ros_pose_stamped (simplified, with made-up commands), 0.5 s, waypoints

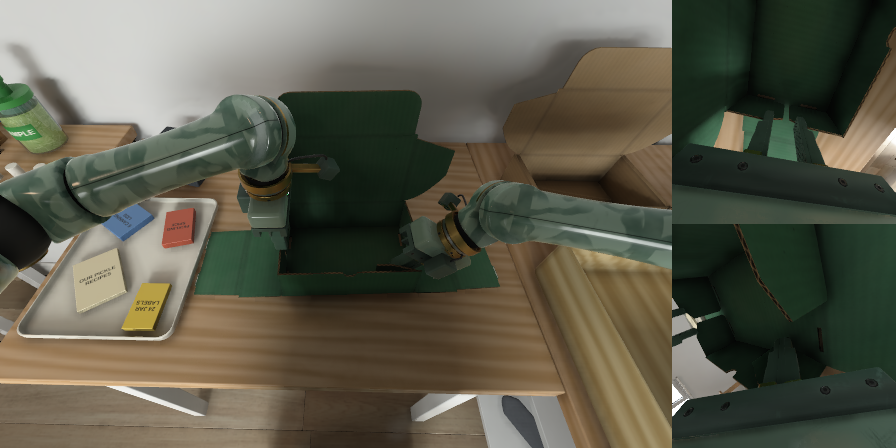R 434 -94 27, 0 64 -77, 3 -77 -64, 0. L 476 93 79, 4 0 -100, -100 -3 -4, 28. Base. Head 0 52. Camera 170 0 491, 62 0 -78, 0 -100 0
right_pose: {position: {x: 0.4340, y: -0.0943, z: 0.0268}, orientation: {x: -0.940, y: -0.013, z: -0.004, w: 0.340}}
right_gripper: {position: 0.0000}
left_pose: {position: {x: 0.4760, y: 0.0927, z: 0.0787}, orientation: {x: -0.716, y: 0.698, z: -0.014, w: 0.014}}
left_gripper: {position: 0.0282}
base: {forward: 0.0000, left: 0.0000, turn_left: 0.000}
head: {pan: 0.000, tilt: 0.902}

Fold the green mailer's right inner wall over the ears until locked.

right_pose: {position: {x: 0.4669, y: -0.1904, z: 0.0426}, orientation: {x: -0.969, y: -0.021, z: -0.028, w: 0.243}}
right_gripper: {position: 0.0291}
left_pose: {position: {x: 0.4782, y: 0.0944, z: 0.0644}, orientation: {x: -0.717, y: 0.697, z: -0.009, w: 0.012}}
left_gripper: {position: 0.0318}
base: {forward: -0.0001, left: 0.0001, turn_left: 0.000}
head: {pan: -0.002, tilt: 0.902}
